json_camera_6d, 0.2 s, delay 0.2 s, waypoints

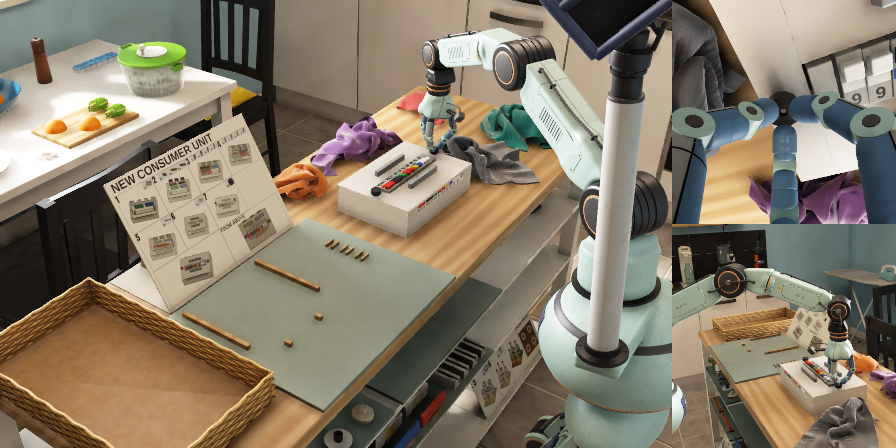R 259 -209 2107, 0 84 54, -100 2 -3, 12, tips 0 -13 145, 13 6 145, -12 7 145. Base. Camera 1074, 0 -84 -54
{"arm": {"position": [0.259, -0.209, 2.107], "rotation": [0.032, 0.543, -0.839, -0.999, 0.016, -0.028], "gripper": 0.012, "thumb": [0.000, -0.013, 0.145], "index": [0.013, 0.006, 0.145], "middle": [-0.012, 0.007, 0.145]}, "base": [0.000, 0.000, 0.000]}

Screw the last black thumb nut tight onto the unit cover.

{"arm": {"position": [0.260, -0.206, 2.109], "rotation": [-0.806, 0.318, -0.500, -0.592, -0.429, 0.682], "gripper": 0.000, "thumb": [0.000, -0.008, 0.143], "index": [0.004, 0.002, 0.141], "middle": [-0.003, 0.001, 0.141]}, "base": [0.000, 0.000, 0.000]}
